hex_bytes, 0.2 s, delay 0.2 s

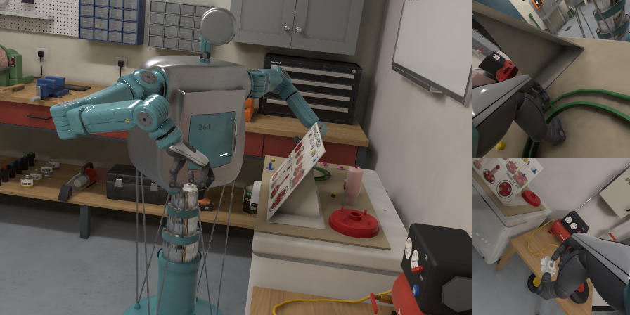R -67 455 1156, 0 100 0, 99 0 11, 19, tips 17 22 106, 17 69 108, 7 43 68. L 366 677 1961, -1 100 0, 17 0 99, 26, tips 16 -18 107, 16 -75 107, 6 -44 75. Base. Camera 682, 3 29 96, 99 -10 0

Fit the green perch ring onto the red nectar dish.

800800800800800800D25800800800800800800800800800800800800800800800CE48007F380680780D800800800800800800800
